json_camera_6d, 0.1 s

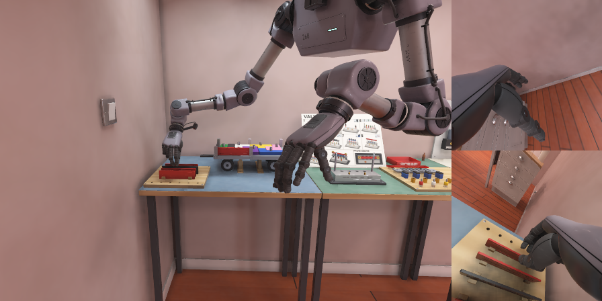R -218 51 1180, 0 97 24, -14 24 -96, 13, tips 15 33 124, 22 61 125, 5 61 125, -11 40 66, -27 38 59. L 162 60 546, 5 99 16, 95 -10 31, 96, tips 15 12 123, 26 -105 124, 5 -106 125, -16 -106 122, -40 -102 103. Base. Camera 415, 0 -97 -24
{"right": {"position": [-0.218, 0.051, 1.180], "rotation": [0.990, 0.034, -0.134, -0.139, 0.237, -0.962], "gripper": 0.013, "thumb": [0.015, 0.033, 0.124], "index": [0.022, 0.061, 0.125], "middle": [0.005, 0.061, 0.125], "ring": [-0.011, 0.040, 0.066], "little": [-0.027, 0.038, 0.059]}, "left": {"position": [0.162, 0.060, 0.546], "rotation": [-0.321, -0.139, 0.937, 0.946, -0.099, 0.309], "gripper": 0.096, "thumb": [0.015, 0.012, 0.123], "index": [0.026, -0.105, 0.124], "middle": [0.005, -0.106, 0.125], "ring": [-0.016, -0.106, 0.122], "little": [-0.040, -0.102, 0.103]}, "base": [0.000, 0.000, 0.000]}

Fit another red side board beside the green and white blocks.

{"right": {"position": [-0.218, 0.063, 1.176], "rotation": [0.998, 0.011, -0.063, -0.064, 0.246, -0.967], "gripper": 0.013, "thumb": [0.015, 0.033, 0.124], "index": [0.021, 0.061, 0.125], "middle": [0.005, 0.061, 0.125], "ring": [-0.011, 0.040, 0.066], "little": [-0.027, 0.038, 0.059]}, "left": {"position": [0.162, 0.060, 0.546], "rotation": [-0.321, -0.141, 0.937, 0.946, -0.099, 0.309], "gripper": 0.096, "thumb": [0.015, 0.012, 0.123], "index": [0.026, -0.105, 0.124], "middle": [0.005, -0.106, 0.125], "ring": [-0.016, -0.106, 0.122], "little": [-0.040, -0.102, 0.103]}, "base": [0.000, 0.000, 0.000]}
